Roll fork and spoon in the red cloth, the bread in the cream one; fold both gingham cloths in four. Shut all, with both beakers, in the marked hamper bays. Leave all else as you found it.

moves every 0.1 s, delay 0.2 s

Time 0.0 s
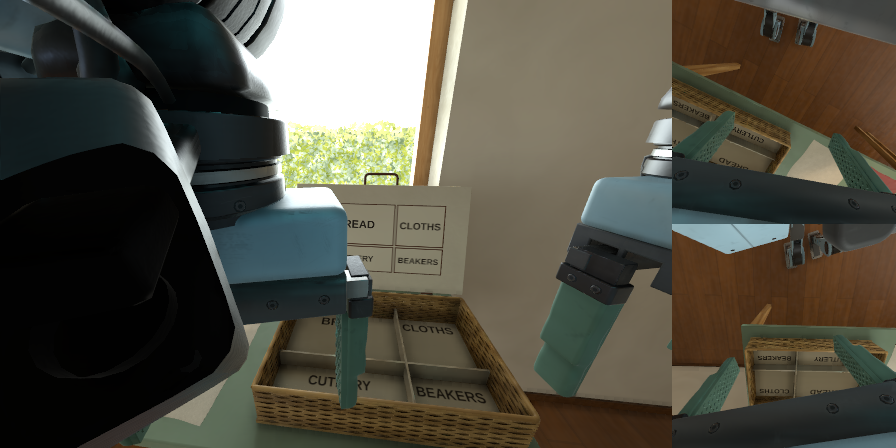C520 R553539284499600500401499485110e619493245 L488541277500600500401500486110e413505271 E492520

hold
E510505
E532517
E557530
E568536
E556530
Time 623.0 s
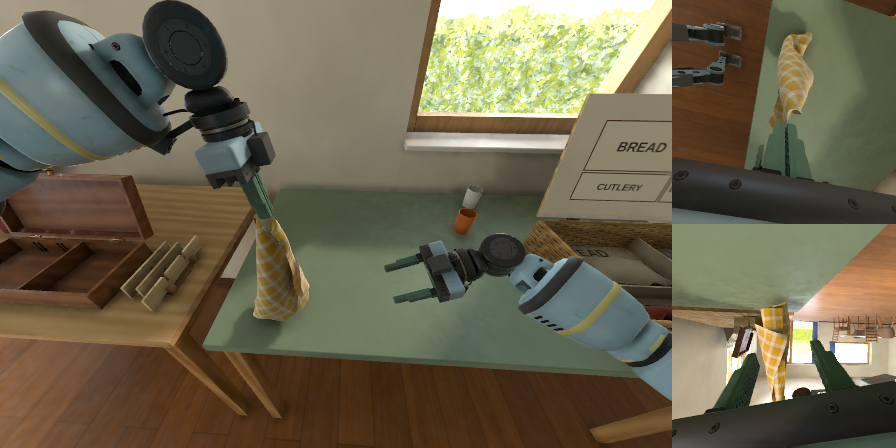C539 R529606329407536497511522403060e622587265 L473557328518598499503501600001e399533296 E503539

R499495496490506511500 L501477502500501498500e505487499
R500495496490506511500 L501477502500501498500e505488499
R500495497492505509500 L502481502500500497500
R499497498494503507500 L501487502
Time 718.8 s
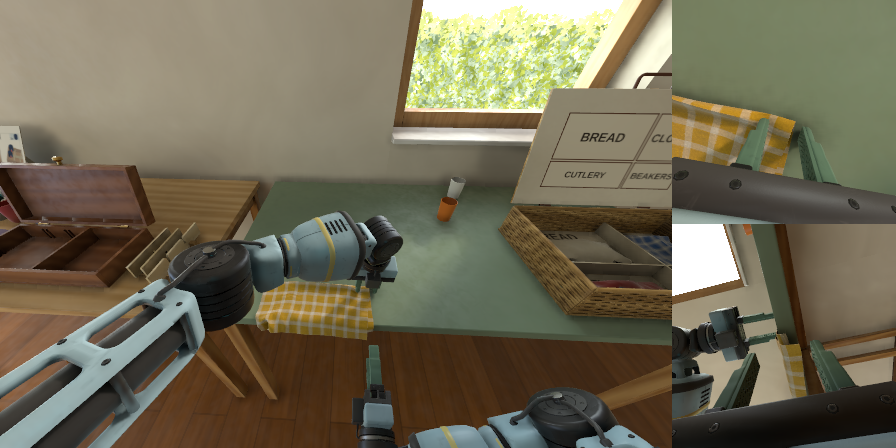C539 R520640308505500600500600500060e588612269 L523637346496599510600504496035e458570303 E503539

hold
L500502500
L500503500
L500503500
L500504500500500500492
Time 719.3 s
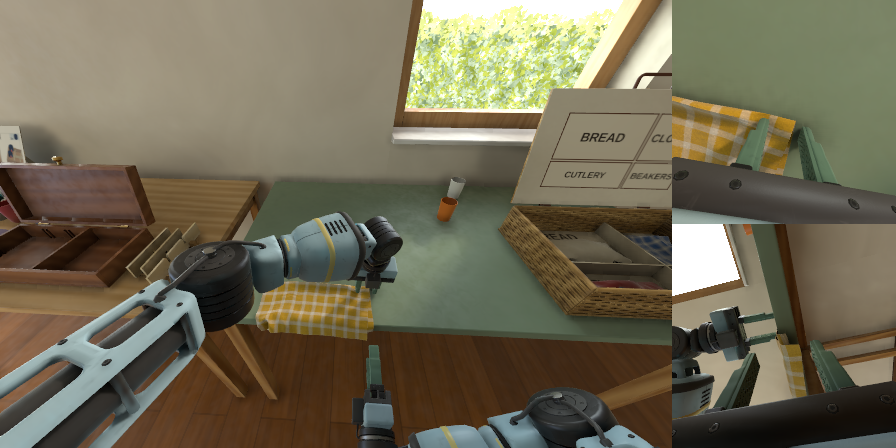C539 R520640308505500600500600500060e588612269 L523637346496599510600504496035e459570303 E503539

hold
L498503500
L498503500500500500497
L498503500500500500493
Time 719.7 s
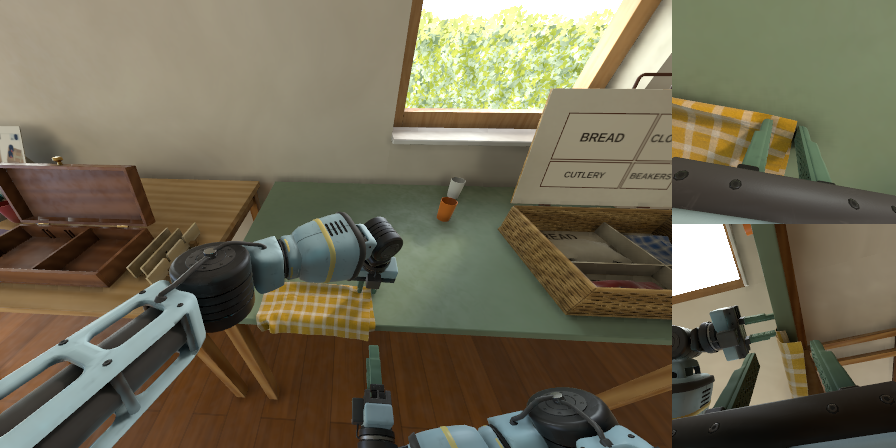C539 R520640308505500600500600500060e588612269 L523637346497599510600504496027e459570303 E503539

hold
L499503500499499501492
hold
L499503500500500500494
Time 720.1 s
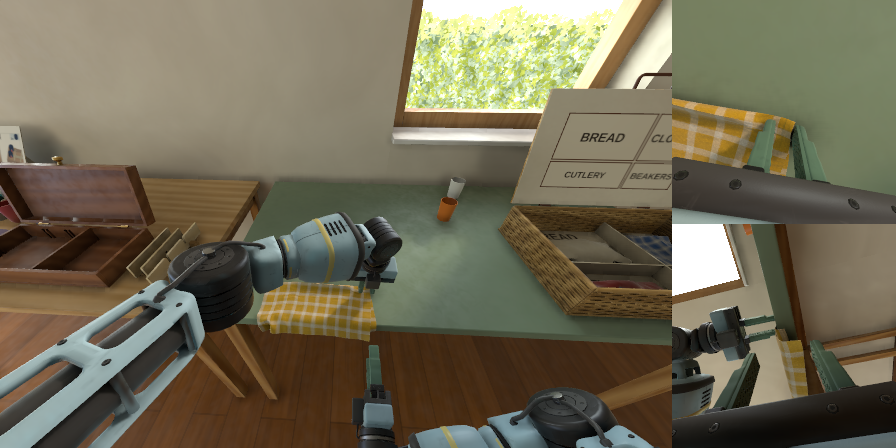C539 R520640308505500600500600500060e588612269 L523637346497599510600503496015e458570303 E503539

hold
L498504500500500500495
L498504500500500500495
L499506499
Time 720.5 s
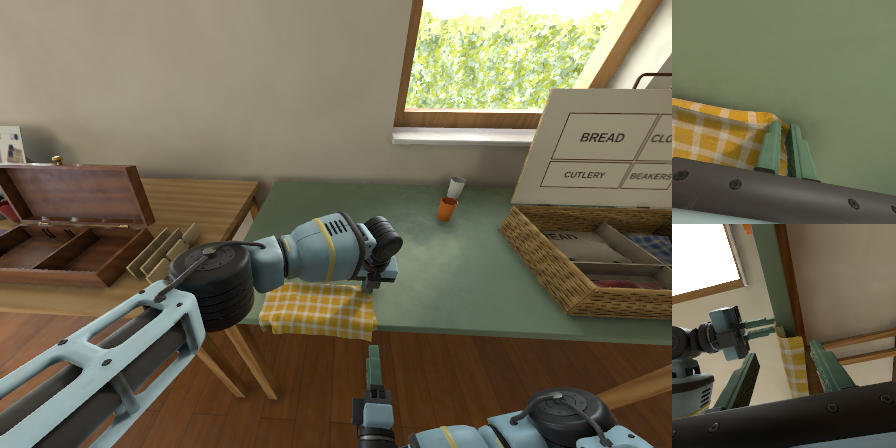C539 R520640308505500600500600500060e588612269 L523637346497599510600503496007e459570303 E503539

L499505499
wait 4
R499501501500500500514 L500504497498500501500
R497502501e500505494 L500503496
R496503500e499507491 L500503495
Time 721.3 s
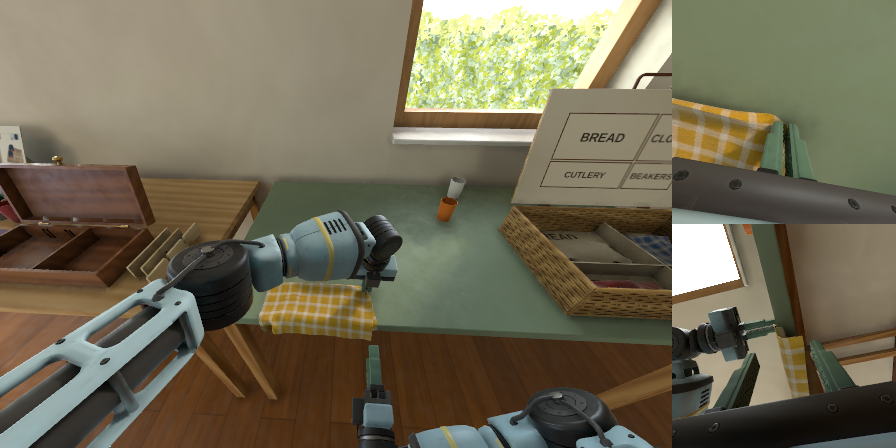C539 R520640308505500600500600500060e588612269 L523636347497599511600503496005e458570303 E503539

R495504500e499507492 L499504494
R494503501e497506493 L499504493
R494504501e498506493 L499504492
R494504501500499500500e498505493 L499504492
